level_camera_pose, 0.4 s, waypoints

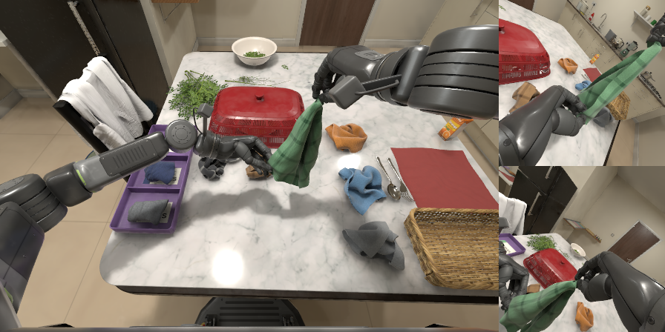R 141 256 352, -10 92 37, -25 -38 89, 0, tips 15 49 120, 23 59 126, 4 52 123, -13 51 122, -28 52 109. L 49 437 321, 73 33 -60, -56 -21 -80, 0, tips 13 -48 120, 23 -54 125, 4 -55 124, -13 -51 122, -28 -53 109. Base. Head 0 52. Camera 643, 0 80 60, 100 0 0
R535564338490592537475462589000t500500500i500500500m500500500r500500500l500500500 L512609330573533440444479420000t500500500i500500500m500500500r500500500l500500500 B500500500 E500500

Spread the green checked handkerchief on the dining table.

R537567338491594532473467590000t504519490i497481492m500496498 L504605331566558451451483414000t505481490i497515493m500507497l500499500 E499499
